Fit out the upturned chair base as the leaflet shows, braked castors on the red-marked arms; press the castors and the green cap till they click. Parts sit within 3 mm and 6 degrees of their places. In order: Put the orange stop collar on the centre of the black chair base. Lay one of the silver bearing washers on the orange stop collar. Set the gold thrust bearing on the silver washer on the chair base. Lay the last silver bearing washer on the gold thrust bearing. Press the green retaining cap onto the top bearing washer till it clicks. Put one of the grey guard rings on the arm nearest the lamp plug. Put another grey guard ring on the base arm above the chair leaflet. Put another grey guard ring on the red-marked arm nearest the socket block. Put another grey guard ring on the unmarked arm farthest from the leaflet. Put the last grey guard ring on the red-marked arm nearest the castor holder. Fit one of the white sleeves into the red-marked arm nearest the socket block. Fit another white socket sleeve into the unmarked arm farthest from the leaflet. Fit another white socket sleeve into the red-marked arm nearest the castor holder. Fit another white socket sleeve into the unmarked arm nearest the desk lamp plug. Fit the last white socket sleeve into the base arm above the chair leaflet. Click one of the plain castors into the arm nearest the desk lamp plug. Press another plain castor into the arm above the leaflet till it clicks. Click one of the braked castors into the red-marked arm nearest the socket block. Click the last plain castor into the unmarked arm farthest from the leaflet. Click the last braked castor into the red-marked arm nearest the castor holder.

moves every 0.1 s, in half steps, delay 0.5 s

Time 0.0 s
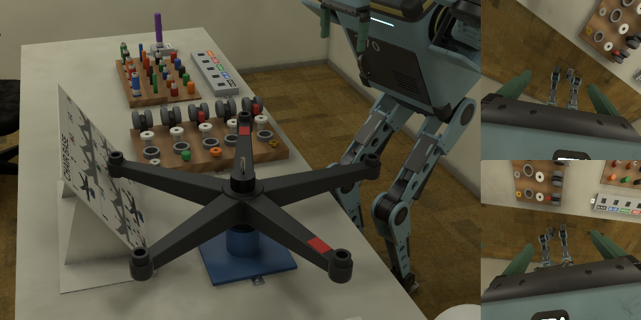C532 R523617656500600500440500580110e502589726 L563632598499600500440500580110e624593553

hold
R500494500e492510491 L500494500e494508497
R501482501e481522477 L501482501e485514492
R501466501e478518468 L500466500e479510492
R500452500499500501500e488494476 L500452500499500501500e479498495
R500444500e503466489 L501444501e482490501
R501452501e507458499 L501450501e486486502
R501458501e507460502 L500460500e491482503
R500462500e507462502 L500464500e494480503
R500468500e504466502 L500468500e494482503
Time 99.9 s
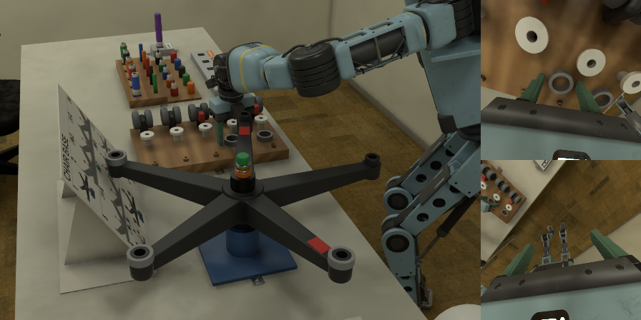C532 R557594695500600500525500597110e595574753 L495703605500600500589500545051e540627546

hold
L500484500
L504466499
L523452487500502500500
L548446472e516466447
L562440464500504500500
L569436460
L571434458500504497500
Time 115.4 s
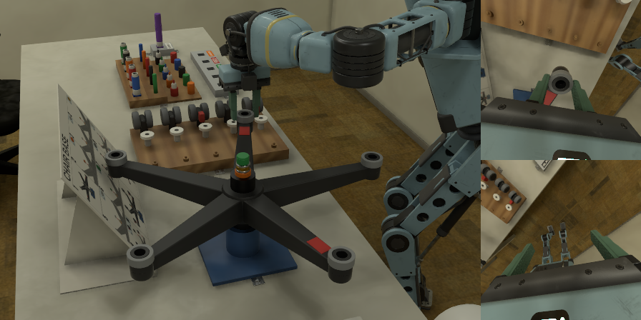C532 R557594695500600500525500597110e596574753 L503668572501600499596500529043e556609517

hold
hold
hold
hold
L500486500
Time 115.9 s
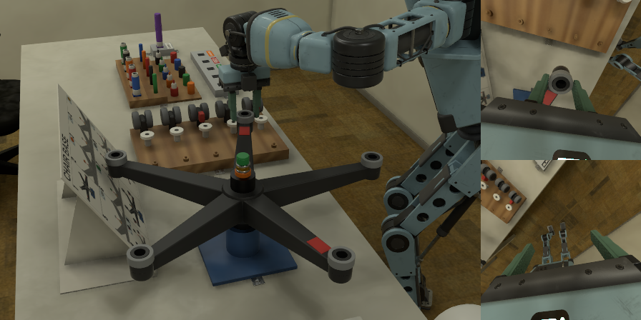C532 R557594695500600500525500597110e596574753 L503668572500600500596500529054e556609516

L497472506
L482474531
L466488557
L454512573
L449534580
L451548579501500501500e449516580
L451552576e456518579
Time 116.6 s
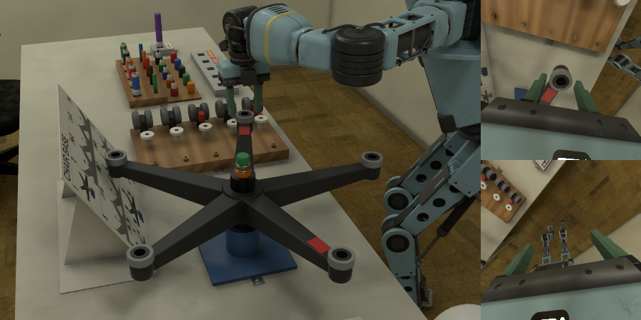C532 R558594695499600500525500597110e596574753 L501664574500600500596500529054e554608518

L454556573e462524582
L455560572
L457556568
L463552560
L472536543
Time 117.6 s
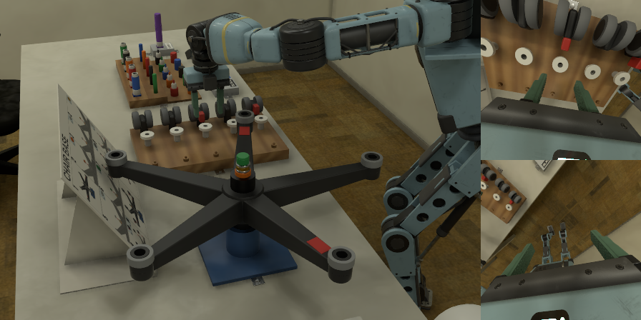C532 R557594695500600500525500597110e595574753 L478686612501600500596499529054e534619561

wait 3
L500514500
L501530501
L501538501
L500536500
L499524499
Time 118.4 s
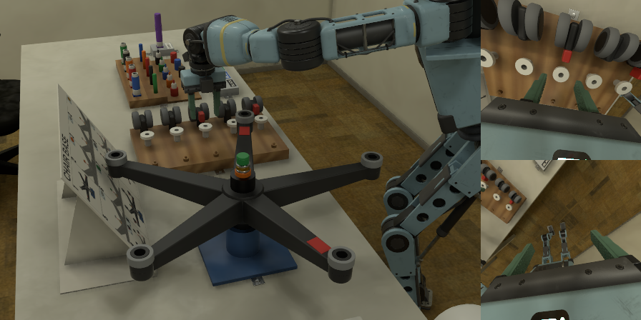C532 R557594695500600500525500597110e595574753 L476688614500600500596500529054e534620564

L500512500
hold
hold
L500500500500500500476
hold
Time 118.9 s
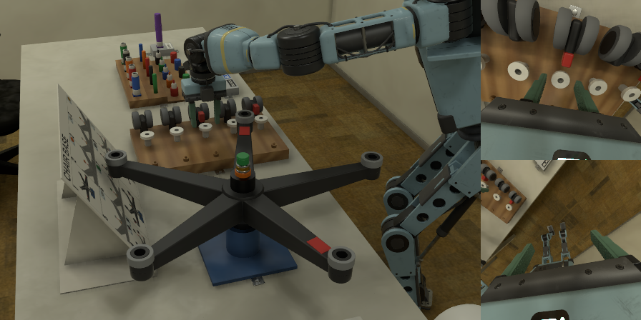C532 R557594695500600500525500597110e595574753 L476696614500600500596500529054e534625566

hold
hold
hold
L500500500500500500493
L500500500500500500504
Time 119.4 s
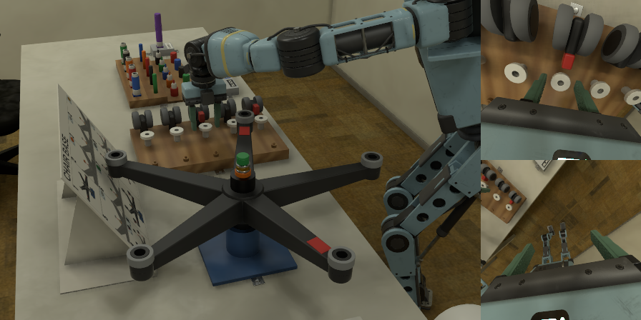C532 R557594695500600500525500597110e595574753 L476697614500600500596500529042e534625566

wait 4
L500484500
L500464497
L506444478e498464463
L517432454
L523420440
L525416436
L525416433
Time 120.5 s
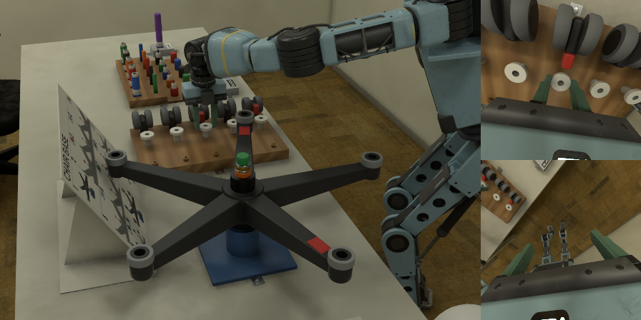C532 R557594695500600500525500597110e595574753 L476694614500600500596500529036e534623565

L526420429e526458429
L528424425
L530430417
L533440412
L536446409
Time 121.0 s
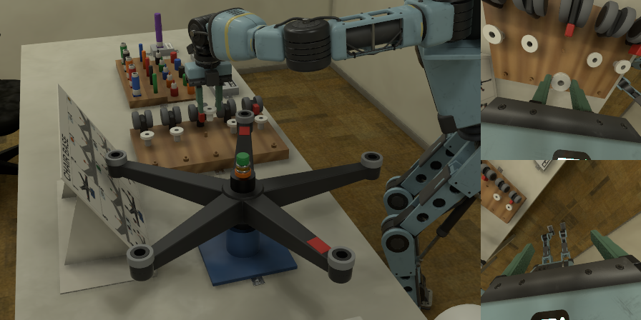C532 R557594695500600500525500597110e595574753 L482674600499600500596500529036e538612545

L536456406
L537464402
L537474399
L539482398
L539490398
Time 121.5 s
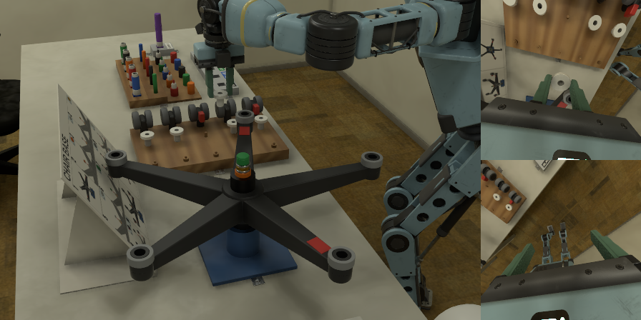C532 R557594695500600500525500597110e596574753 L490655578500600500596500529036e549605524

L537494397
L539498395
L540500397
L540500397
L539500395
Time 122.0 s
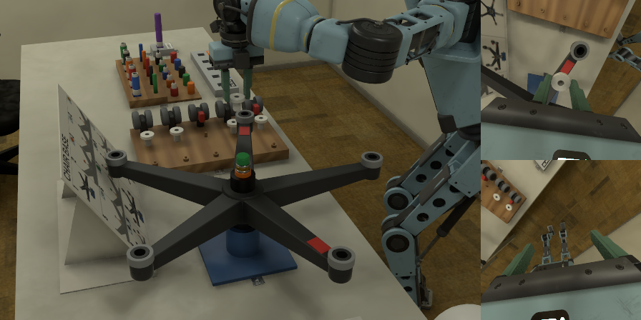C532 R557594695500600500525500597110e596574753 L501647550500600501596500529036e566605507

L539500395
L539500398
L540502397497500500500e551508485
L539504395496500498500e544510486
L539506395496500498500e539510489
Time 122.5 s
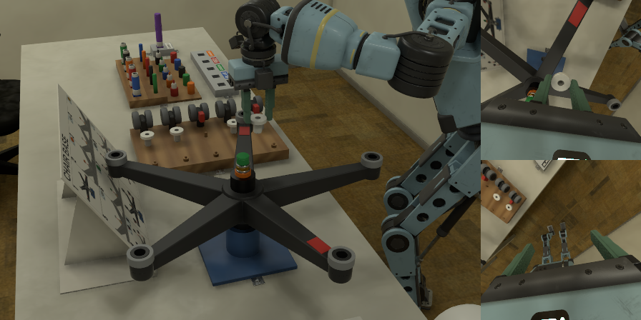C532 R557594695500600500525500597110e596574753 L512647522500600501596500529036e585606497

L539506395494500500500
L540510397493500498500
L540512397493500498500
L539514395493500498500
L537514397492500497500
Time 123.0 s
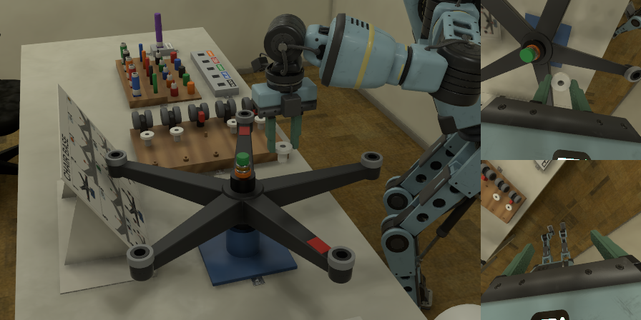C532 R557594695500600500525500597110e595574753 L522648493500600499596500529036e599608493

L537516402490500498500e506502497
L533516412490500498500e499506499
L523512434493500498500
L514508459496500498500
L506502480496500498500
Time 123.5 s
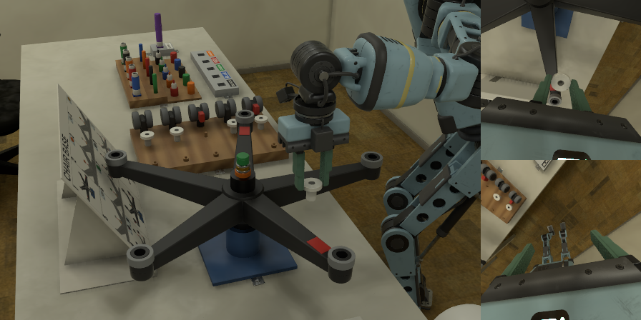C532 R558594695500600500525500597110e595574753 L533651464502600494596500529036e604608492

L503502492
hold
L500500500
hold
hold
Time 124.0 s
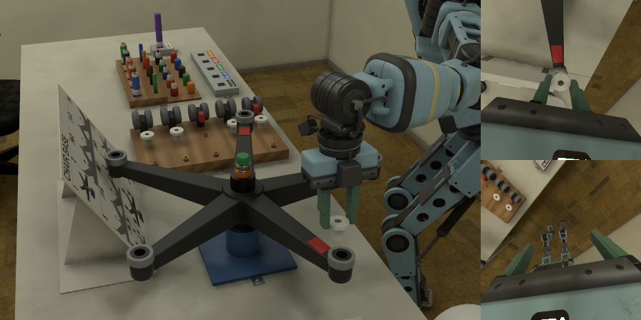C532 R557594695500600500525500597110e595574753 L540654446504599488596500529036e604608492

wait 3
L502508490
L505516482499500501500
L505516485
L503512492
L501512499
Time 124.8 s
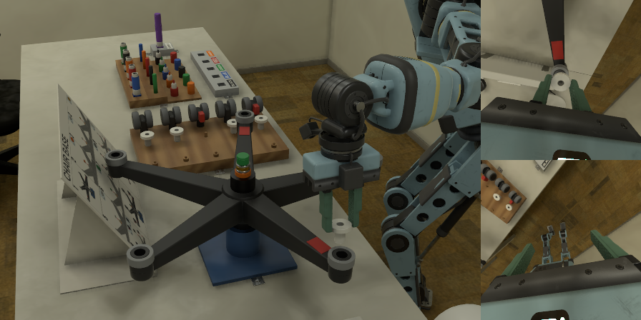C532 R557594695500600500525500597110e595574753 L541655446504599487596500529036e604608492

L500510500
L500508500
L500504503
L500504503
L500506500
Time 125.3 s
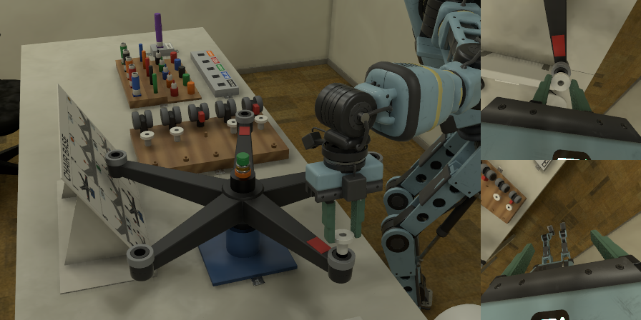C532 R557594695500600500525500597110e595574753 L541658443504599487596500529036e604608492

hold
hold
hold
L500506497511500503500
L502512496521500505500
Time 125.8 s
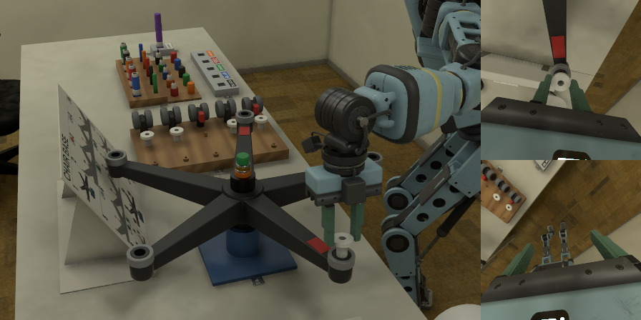C532 R558594695500600500525500597110e595574753 L541660443504599486596500529036e604608492

L502522496518500505500
L500526497511500503500
L501518499
hold
hold
L500500500
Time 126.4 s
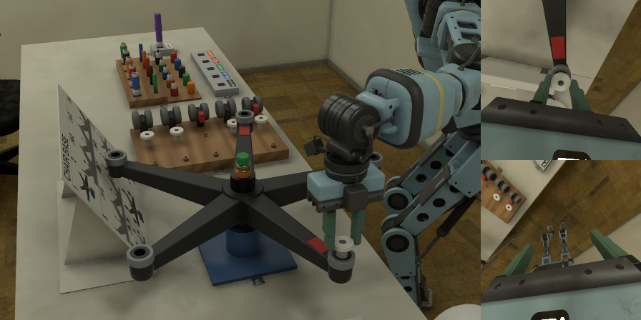C532 R557594695500600500525500597110e595574753 L542662442501600496596500529036e601608493

L500500500500500500510
hold
hold
hold
hold
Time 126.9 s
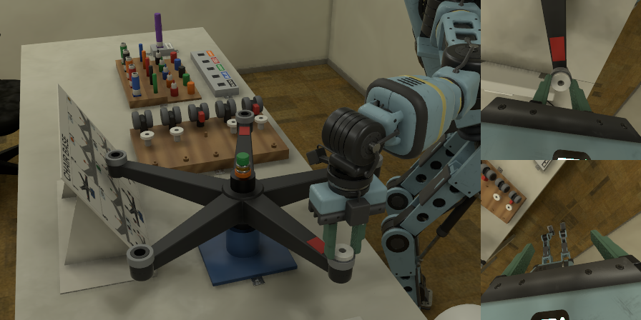C532 R557594695500600500525500597110e595574753 L542665442500600499596500529036e600609493

hold
L500486500
L498474507500500500507
L489476538
L481484573
L476486594
L474484604e527506497
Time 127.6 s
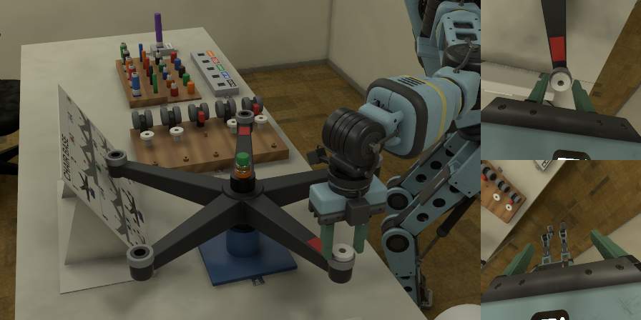C532 R557594695500600500525500597110e595574753 L542665442500600499596500529046e600609493

L472484608e516506499
L472486608e501506499
L472486608
L471484609
L472484608
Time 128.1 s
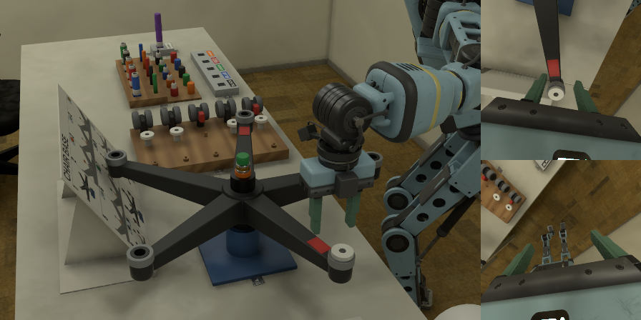C532 R558594695500600500525500597110e595574753 L537659458500600499596500529053e607609492

L471484607
L471486607
L472486608
L474484607
L472484608
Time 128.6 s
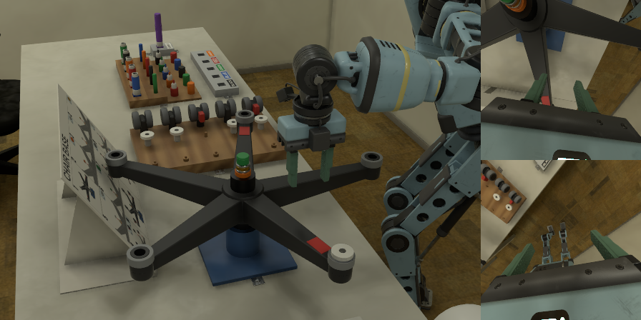C532 R557594695500600500525500597110e595574753 L530655488500600499596500529053e606609492

L471484607
L473486605
L471490607
L471496607e428490532
L472504608e428486537
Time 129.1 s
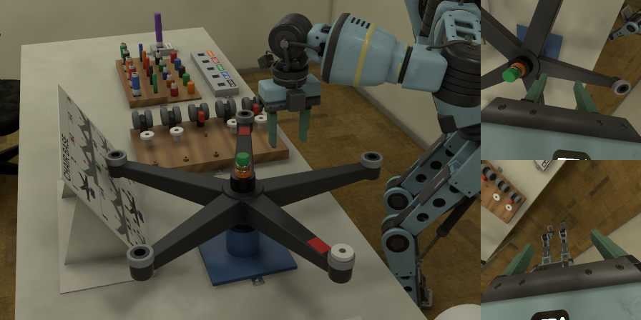C532 R557594695500600500525500597110e595574753 L522650517500600499596500529053e593607494

L472510608
L473518605
L473526602
L474536601
L476542600e437504562
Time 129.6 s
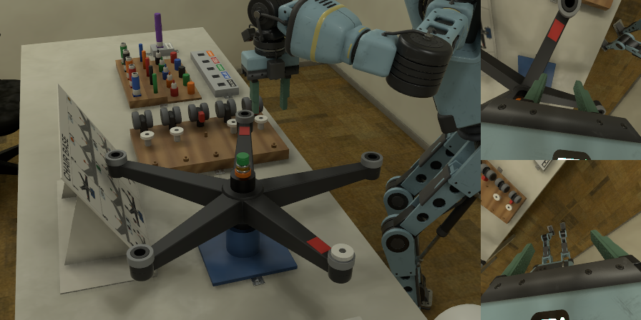C532 R557594695499600500525500597110e596574753 L514648546500600499596500529053e573604503

L474550595e443506562
L476556591501500501500
L479564586
L477566584
L480570584
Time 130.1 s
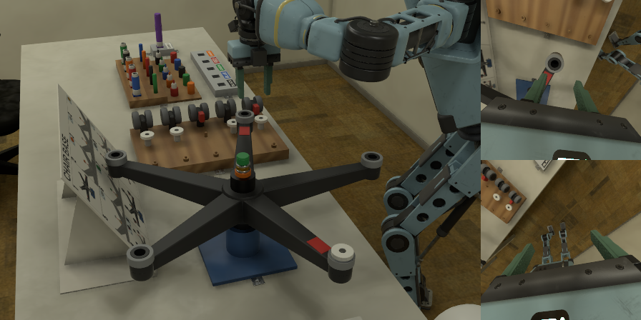C532 R557594695500600500525500597110e596574753 L507655575500600499596500529053e554605518

L479570583
L480566579e471528577
L482560572e476524571
L486542552
L492528529
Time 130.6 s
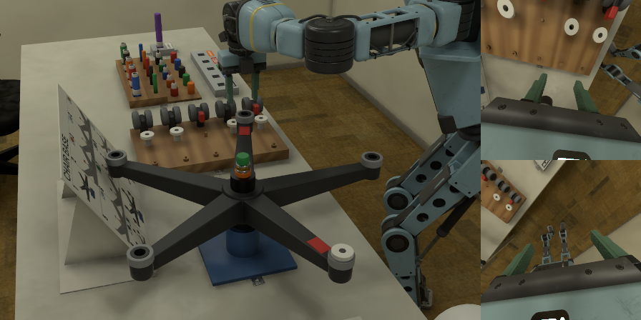C532 R557594695500600500525500597110e595574753 L500671600500600500596500529053e541611538

L495510515
L498506507
L499502501
hold
hold
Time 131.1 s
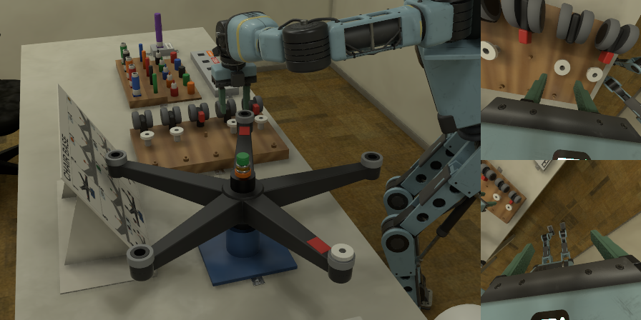C532 R557594695500600500525500597110e595574753 L496687618500600499596500529053e535618554

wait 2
L500514500
L501530501
L501540501
L500536500
L500524500
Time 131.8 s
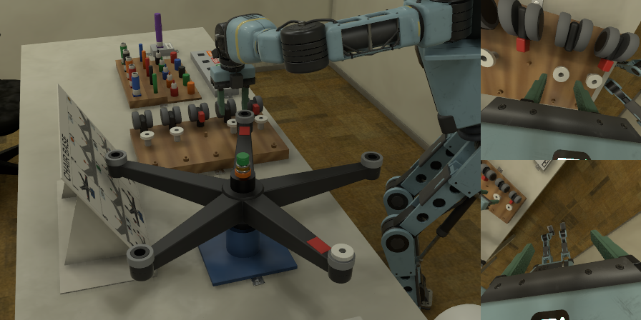C532 R557594695500600500525500597110e595574753 L495688619500600500596500529053e535618555

L500512500
hold
hold
L500500500500500500477
hold
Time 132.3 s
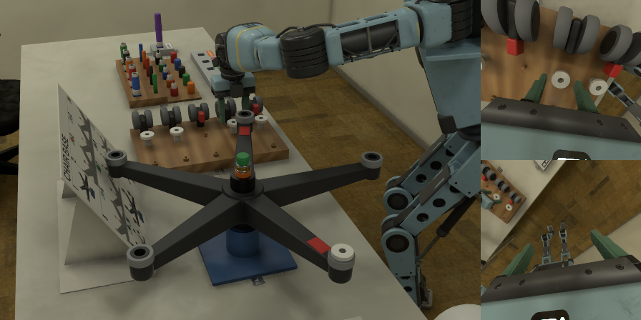C532 R557594695500600500525500597110e595574753 L495696619500600500596500529053e535623556

hold
hold
hold
L500500500500500500493
L500500500500500500504
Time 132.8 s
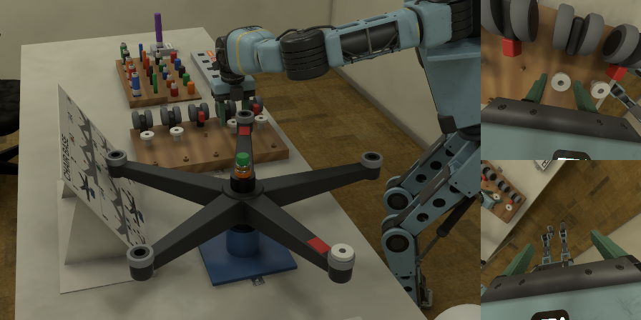C532 R557594695500600500525500597110e595574753 L495697619500600500596500529037e535623557

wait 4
L500484500
L504468496
L521460472
L540462446e518472431
L550460428e527470415
L558458424e534472411
L559458423e541476412
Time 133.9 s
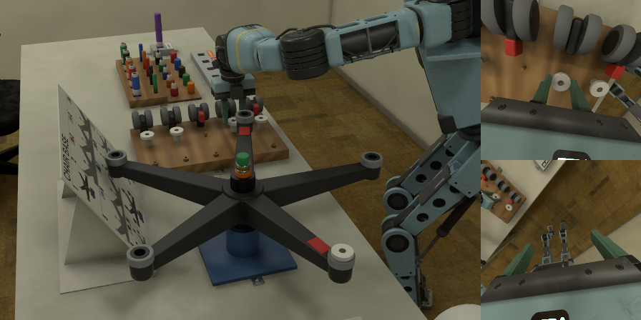C532 R557594695500600500525500597110e595574753 L496693619500600500596500529036e535621555

L558456421e548478417
L558456421e555478418
L558458421e561480421
L558456421e566480424
L559458423
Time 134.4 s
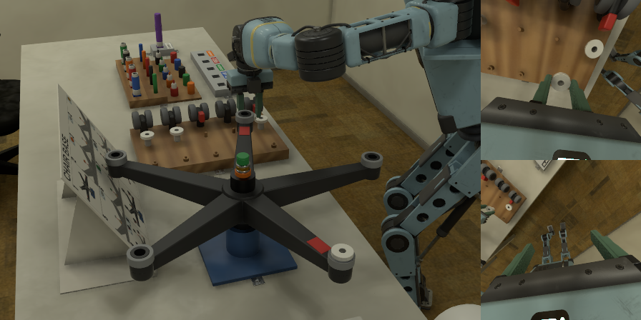C532 R557594695500600500525500597110e595574753 L509682601499600500596501529036e543614533

L561458421
L559458420
L559462420501500499500
L559466420503500500500
L561470419503500500500
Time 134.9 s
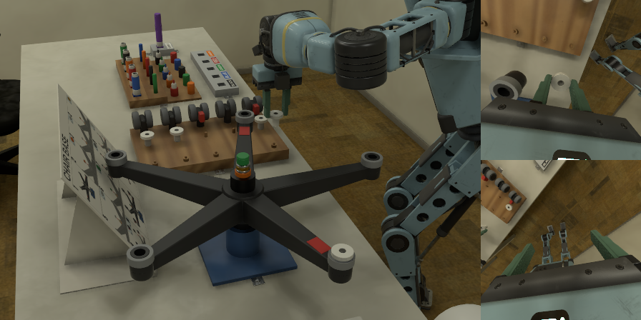C532 R557594695500600500525500597110e595574753 L526670580499600500596501529036e561609511

L562474417503500500500
L561476419506500500500
L561480419506500500500e634516482
L562484417506500500500
L562486420507500502500
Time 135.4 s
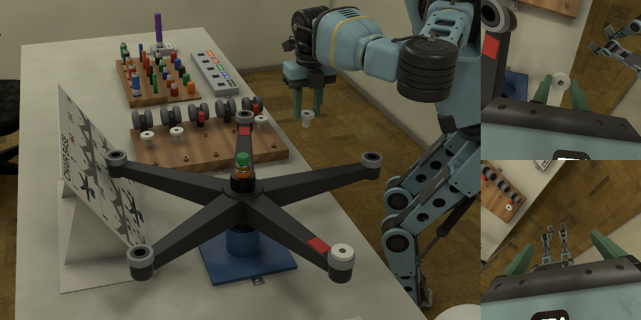C532 R557594695500600500525500597110e595574753 L542661558499600502596500529036e590608495

L559490423507500502500
L552494432507500502500e603518522
L538498450504500502500e566518521
L522498468503500500500
L509498483
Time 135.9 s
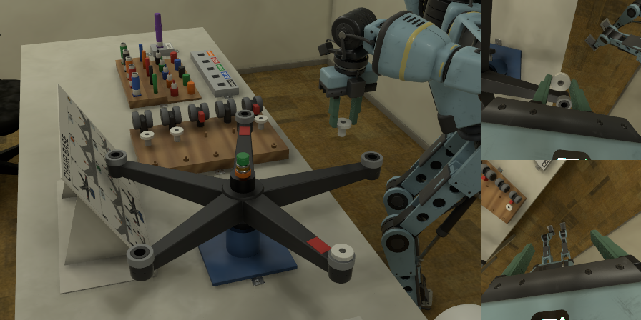C532 R557594695500600500525500597110e595574753 L559655535498600508596500528036e627611492

L504500493
hold
hold
L500500500
hold
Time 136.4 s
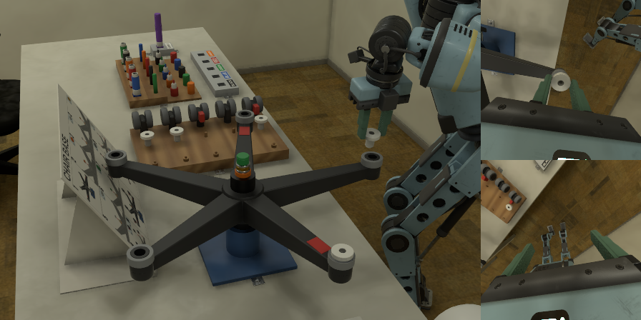C532 R558594695499600500525500597110e595574753 L569654523496599513596500529036e643614496

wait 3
L503508492
L505516485
L503516486
L503514492
L502512496
L500510500
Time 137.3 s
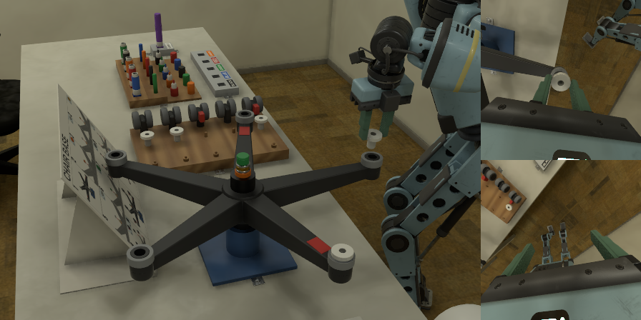C532 R557594695500600500525500597110e595574753 L569655522497599513596500528036e644614497

L500506500499500501500
L500504497
L501504499
L500506500
hold
